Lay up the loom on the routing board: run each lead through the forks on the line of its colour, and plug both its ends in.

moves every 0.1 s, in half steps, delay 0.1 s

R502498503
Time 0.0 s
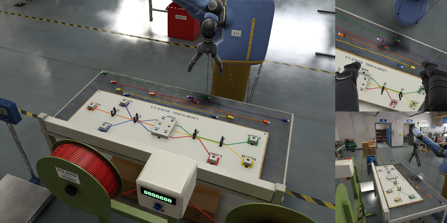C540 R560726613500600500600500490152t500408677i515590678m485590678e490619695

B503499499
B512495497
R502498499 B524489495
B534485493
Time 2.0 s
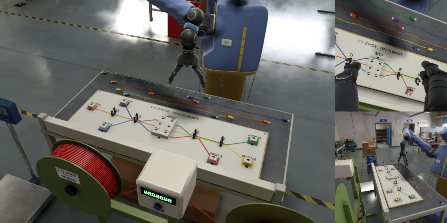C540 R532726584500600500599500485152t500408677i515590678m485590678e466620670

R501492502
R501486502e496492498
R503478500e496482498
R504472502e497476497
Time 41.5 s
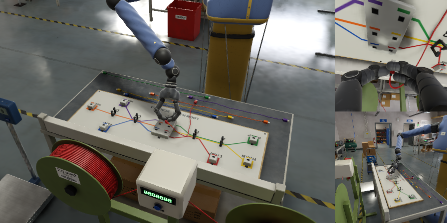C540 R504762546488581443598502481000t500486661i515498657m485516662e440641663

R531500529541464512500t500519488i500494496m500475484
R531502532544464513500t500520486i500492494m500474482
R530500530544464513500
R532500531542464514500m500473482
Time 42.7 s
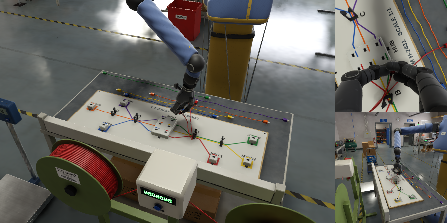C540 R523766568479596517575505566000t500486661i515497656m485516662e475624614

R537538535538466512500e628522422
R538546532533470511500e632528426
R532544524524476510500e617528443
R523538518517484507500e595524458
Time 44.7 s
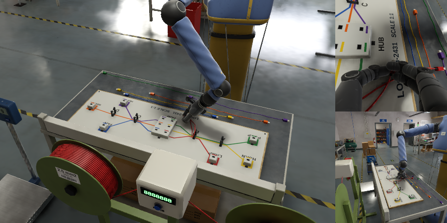C540 R532784578459582540551484585000t500486662i515498657m485516662e514633593

R501508502
R501496502t500511493i500499498m500480488
Rt500513492i500497498m500479487
Rt500515489m500483492
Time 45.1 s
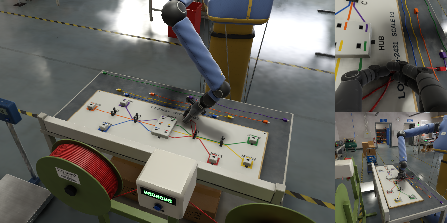C540 R532785578459582540550484585000t500486661i515498657m485516662e514634593

R504498502
hold
hold
Rt500513491i500498499m500483491
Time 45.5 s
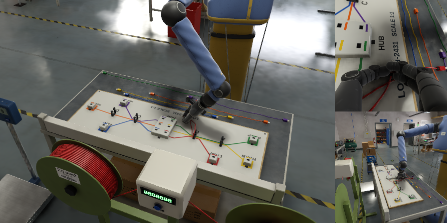C540 R533785578459582540550484585000t500487660i515498657m485516663e514634593

Rt500511492i500501500m500485492
Rt500502496i500511502m500494495
Rt500492498i500518503m500504496
Rt500487500i500523504m500508497
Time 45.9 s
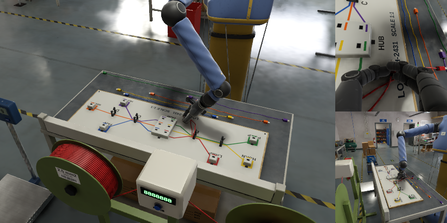C540 R533785578459582540550484585000t500487660i515500657m485516663e514634593

Rt500486501i500518502m500509498
Rt500493500
Rm500502500
Rt500501499
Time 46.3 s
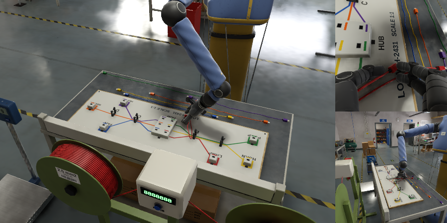C540 R533785578459582540550484585027t500473660i515522660m485524660e514634593

hold
hold
R501494502
R501490502
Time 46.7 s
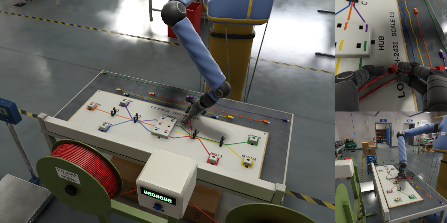C540 R533785578459582540550484585027t500474659i515524660m485524660e514634593

R501488502
R503484500
R503482500
R502484503500500503500
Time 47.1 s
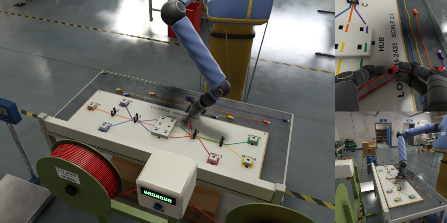C540 R533783578459582540550484585027t500474659i515524660m485524660e514633593

R502490503
hold
hold
hold
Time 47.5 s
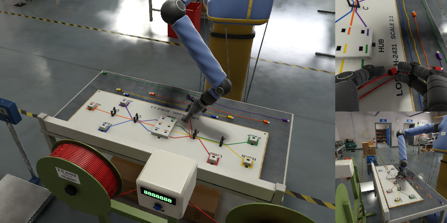C540 R533781578458582540551485585027t500474659i515524660m485524660e514632592

hold
hold
R501496502500504500500
R501496502500508500500
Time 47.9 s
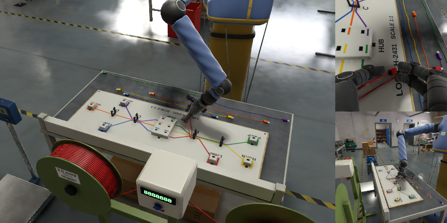C540 R533781578458582540551485585027t500474659i515524660m485524660e514632592

R501496502500516500500
R501498502500522500500
R501498502500530500500
R501496502500534500500e492506503
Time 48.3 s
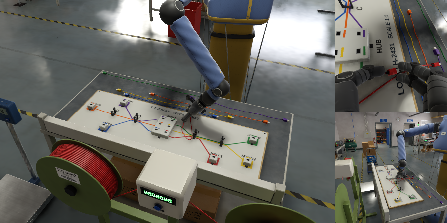C540 R533781578463582544560485579027t500474659i515524660m485524660e512633594

R501496502500534500500e497496500
R501496502499534498500
R501496502499536498500
R500498503500536500500e476516515
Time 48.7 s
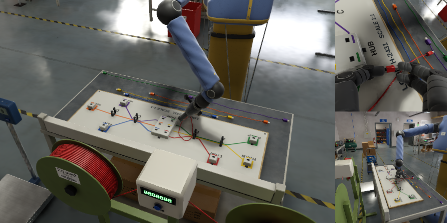C540 R533781578476582552578484561027t500474659i515524660m485524660e508633595

R500498503500536500500
R500496503500534500500
R501498504500530500500
R502498503499526498500
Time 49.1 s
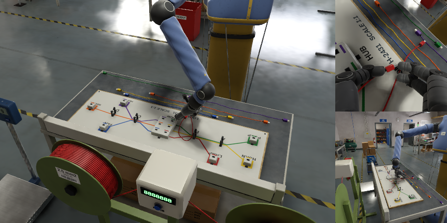C540 R533781578490582557591485538027t500474659i515524660m485524660e501635599

R501496502499520498500
R500496503500512500500
R502498503500506500500
R504498502
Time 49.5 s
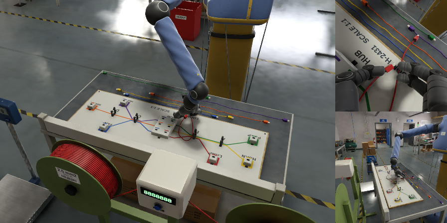C540 R533781578499582557596484524027t500474659i515524660m485524660e496637602

hold
hold
hold
hold
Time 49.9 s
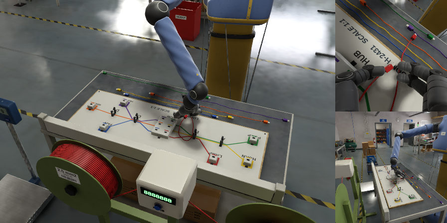C540 R533781578500582557596484523027t500474659i515524660m485524660e495637602

hold
hold
R501496502500504500500
R500496503500508500500
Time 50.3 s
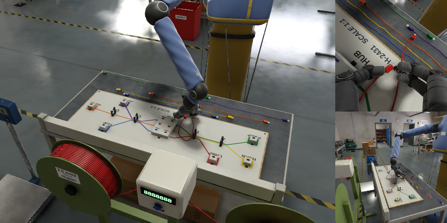C540 R533781579500582557596484523027t500474659i515524660m485524660e495637602

R498498504500516500500
R498498504500522500500
R496498505500528500500
R496496505500532500500
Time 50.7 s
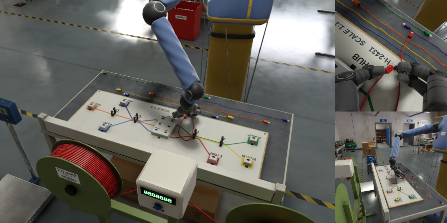C540 R533781579505582557598484515027t500474659i515524660m485524660e491639605

R496496505500534500500
R496498505500534500500
R496498505500534500500
R496496505500534500500e459512535
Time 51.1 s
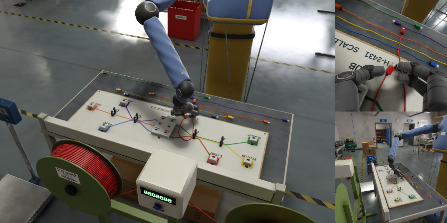C540 R532781579519582554598485488027t500474659i515524660m485524660e481642612

R497498507499530498500
R497498507499524498500
R500496503500518500500
R500496503500512500500
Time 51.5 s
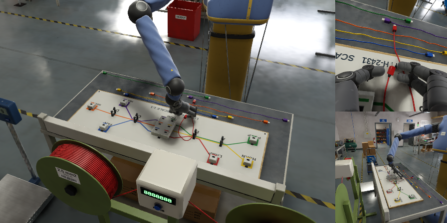C540 R531781580531582548593484467027t500474659i515524660m485524660e472643621

hold
hold
R504498502500502500500
hold
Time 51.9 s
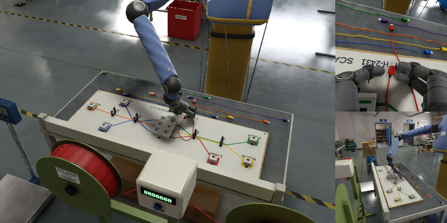C540 R531781580534582547591484462027t500474659i515524660m485524660e470644623

hold
R501496502
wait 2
Rt500504500i500497500m500496500
R503502500500498500500t500502499i500499499m500499499
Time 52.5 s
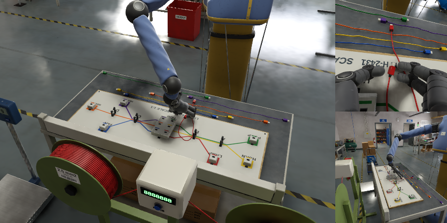C540 R531781580534582546591484461027t500474659i515524660m485524660e470644623

R504506499500496500500t500503500i500497500m500497500
R506508501t500501499
R506508501t500501501
R504508502t500501500i500499500m500499500
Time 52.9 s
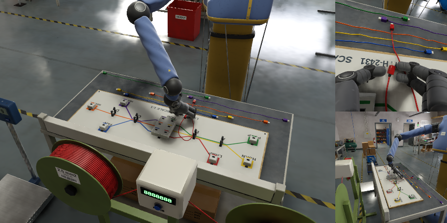C540 R531782580533582547591484463022t500477658i515522660m485522659e471645622

R502506503
R501508502
R503508500
R503508500
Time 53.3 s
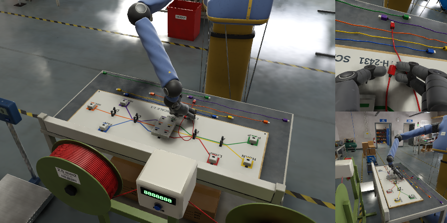C540 R531785580533582547591484463020t500478658i515521660m485521660e472647622

R503506500
R501496502
Rm500500501
Rm500500501
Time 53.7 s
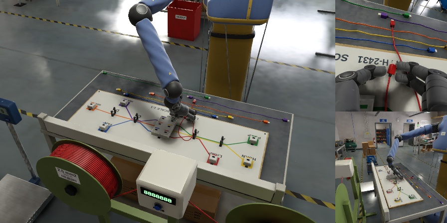C540 R531786580533582547591484463020t500478658i515521660m485520659e473647621

R504498502
hold
hold
hold
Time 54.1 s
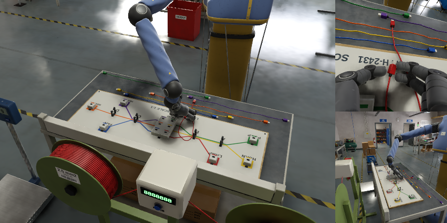C540 R531786580533582547591484463020t500478658i515521660m485520660e473647621

Rt500504500i500495500m500496500
hold
R502496503t500504500m500495500
Rt500503500i500495500m500496500
Rt500503500i500495500m500496500
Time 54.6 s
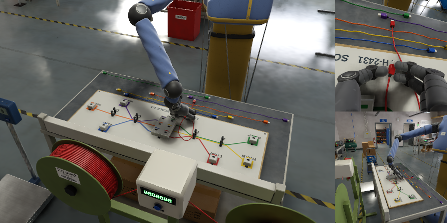C540 R532786580533582547591484463012t500482658i515517660m485517660e472647621

R501498502t500503500i500495500m500496500
Rt500499500i500495500m500499500
Rt500498500i500495500m500501500
Ri500495500
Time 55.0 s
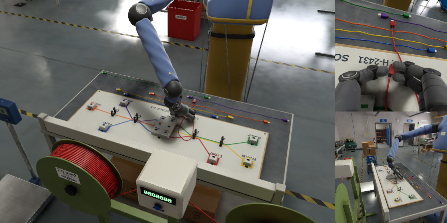C540 R531786580533582547591484463007t500483659i515511660m485514660e472647621

Rt500503499i500500499m500498500
Rt500507497i500499498m500496498
Rt500510495i500497497m500493497
Rt500508496
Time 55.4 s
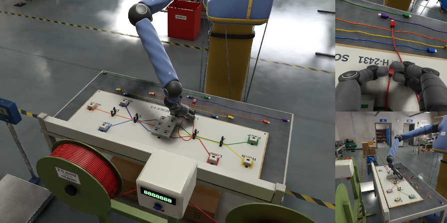C540 R531786580533582547591484463004t500484658i515508658m485514660e472647621

Rt500505498i500499500m500494498
Rt500505497i500499500
Rt500506497m500493497
Rt500507496m500492497
R504494502t500512493i500495497m500488494
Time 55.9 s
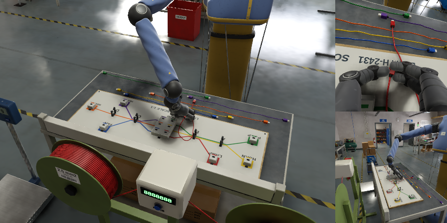C540 R531786580533582547591484463002t500485658i515506657m485515660e472647622

R504486502t500517489i500491495m500483492
R501472502497500500500t500515490i500493496m500484492
R501458502492500503500t500513492i500496499m500484492
R501442504486500508500t500509494i500501501m500486493
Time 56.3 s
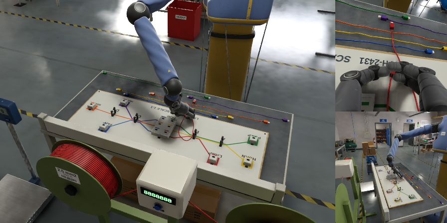C540 R531782580533583546591484463000t500487659i515500655m485516661e471646623

R502428506477500512500t500508495i500502502m500487494
R498422501465502516500
R495426496457502519500e432442567
R484438485452502520500t500510494i500499499m500486493
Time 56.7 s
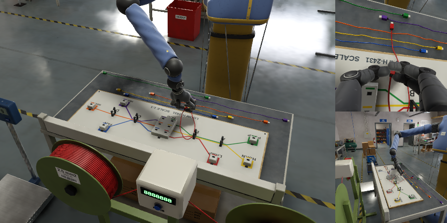C540 R531768579524593526593486465000t500487659i515502656m485515661e458635633

R473454473452502520500t500508495i500500501m500487494
R457470462454502521500t500510494i500499499m500486493
R448482452452502522500t500511493i500497499m500484492
R444490447449502522500t500513491i500496497m500483490e467498553
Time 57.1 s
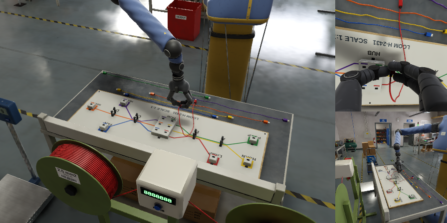C540 R523759571509599492594489469000t500487659i515502656m485515661e447627646

R441492446449502522500t500515490i500495497m500481490
R441492446449502522500t500517488i500494496m500480488
R442498448452502522500m500479488
R450504452457502519500t500518488i500493496m500477487e482526543
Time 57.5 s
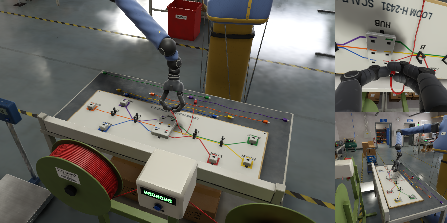C540 R510758558493590457595493471000t500487659i515500655m485515661e441628656

R457512457465502516500e486526532
R468522466474500512500e497528517
R478536476483500507500
R486538481
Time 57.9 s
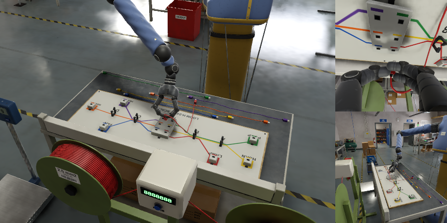C540 R501761549484578439595496470000t500488659i515499656m485516662e439633662

R493538487
R497530492
R499520496
R500510497t500515491i500496497m500478488
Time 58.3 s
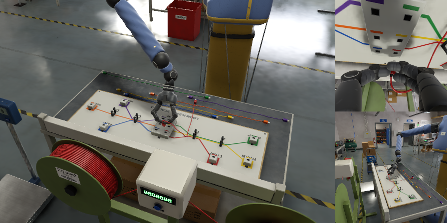C540 R499769546483576437595497470000t500487659i515499656m485516662e440637660

Rt500512494i500498499m500481490
R502498503498500501500t500508496i500501501m500484492
Rm500484491
hold
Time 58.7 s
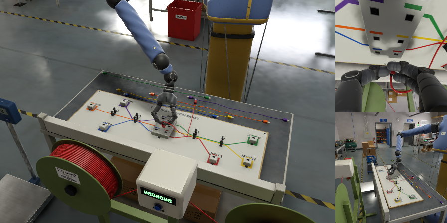C540 R499770545483576437595497470000t500487660i515500657m485515662e441638660

R503496500
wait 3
R504502499503500498500
R506508495507498493500
R510514493512498486500
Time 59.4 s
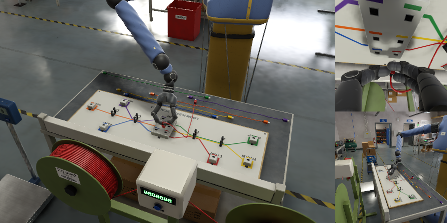C540 R499770545484576437595496470000t500487660i515500657m485515662e441638660

R510518490515500484500t500510494i500499499m500483490
R511516492514500485500t500512493i500497498m500482489
R508510497510498490500t500513492i500496497m500480488e508496484
R503502500506498495500e505494489
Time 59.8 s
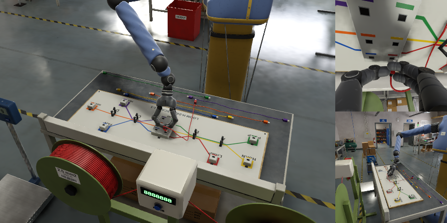C540 R501774543492582444595490471000t500487660i515500657m485515662e442639657

Rt500509494i500499499m500483490
Rt500508495m500484490
hold
hold
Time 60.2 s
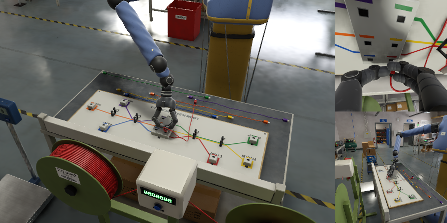C540 R501775543495585447595487471000t500487660i515500657m485515662e443638656

R503498500
R503502498503500498500
R502504496509498496500
R500502497
R502496503497502502500t500510495m500483490
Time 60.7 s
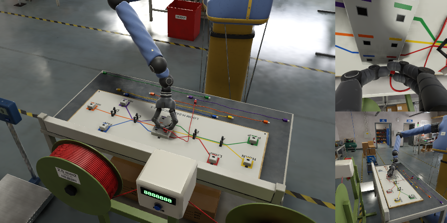C540 R501776542497586450595487471000t500487660i515500657m485515662e443638654

hold
hold
hold
hold
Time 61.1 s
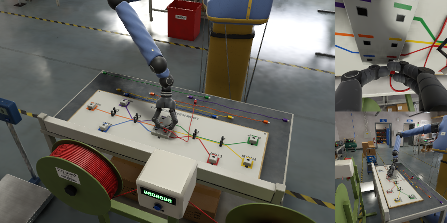C540 R501776543496586449595487470000t500487660i515500656m485515662e443638655

hold
R498498501502498499500t500509496
R494498502505496496500
R493498500
R494500499501500502500t500509495m500484490
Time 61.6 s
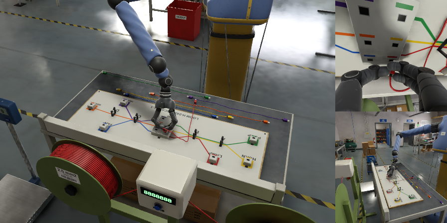C540 R501776542497586449595487471000t500487660i515500657m485515662e443638655

R501500502497504512500
R507498503494506519500
R511498502491500519500t500510495m500483490
R508498501493490515500t500512494i500498499m500482489
